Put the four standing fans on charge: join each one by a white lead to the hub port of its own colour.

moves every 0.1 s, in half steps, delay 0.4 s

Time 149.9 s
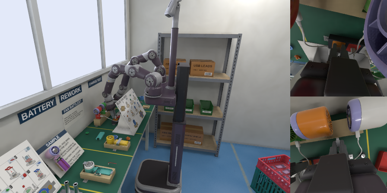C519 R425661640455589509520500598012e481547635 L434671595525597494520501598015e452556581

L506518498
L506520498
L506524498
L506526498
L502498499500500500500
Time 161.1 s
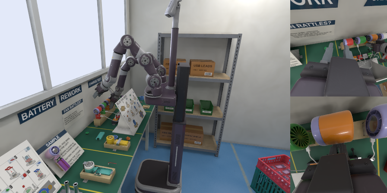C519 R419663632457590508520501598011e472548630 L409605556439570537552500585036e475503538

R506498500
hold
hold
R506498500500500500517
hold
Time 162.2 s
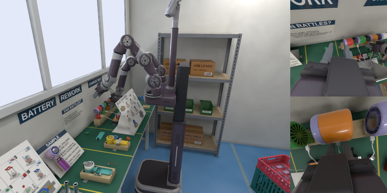C519 R420663632457590508520501598028e473548629 L410605556439570537552500585036e475503538

R531436512479488471504
R526418524473484472500
R523406535476484482500
R524400545484484494500
R521400552491484505503
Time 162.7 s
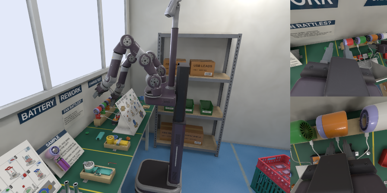C519 R424653632466594502517504598028e474534634 L410605556439569537552500585036e475503538

R519402559498486515500
R518410561504486522500
R515418564508486527500e570454519
R514432561513488530500
R508452550517488530500
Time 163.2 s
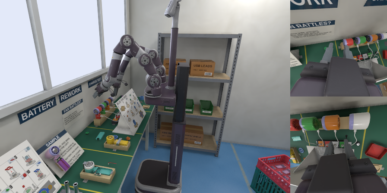C519 R430625645471594483501518598035e488516646 L410605556439570537552500585036e475503538

R506468534517490528500
R503482518513494523500
R500492508508496514500
hold
hold
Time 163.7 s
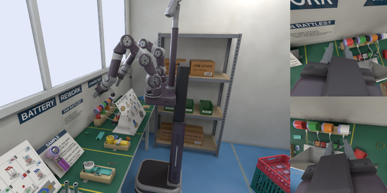C519 R432610658451586488488506599035e507510648 L409605556439570537552500585036e475503538

hold
hold
hold
hold
R506498498
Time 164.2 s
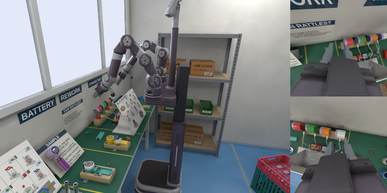C519 R432609660444582491485500599035e510512647 L409605556439570537552500585036e475503538

hold
hold
R502498499
hold
hold
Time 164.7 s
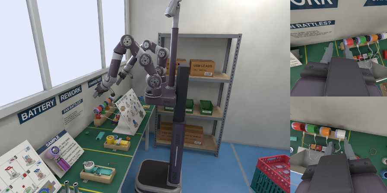C519 R432609660444582491485500599035e510512646 L409605556439570537552500585036e475503538

hold
hold
hold
hold
hold
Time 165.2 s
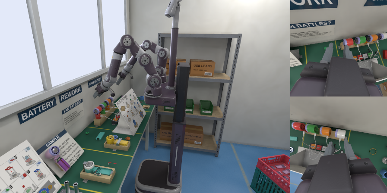C519 R432608660444582491485500599035e510512646 L409605556439570537552500585036e475503538

hold
hold
hold
hold
hold
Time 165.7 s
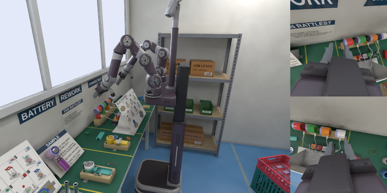C519 R432608660444582491485500599035e510512646 L409605556439570537552500585036e475503538

done
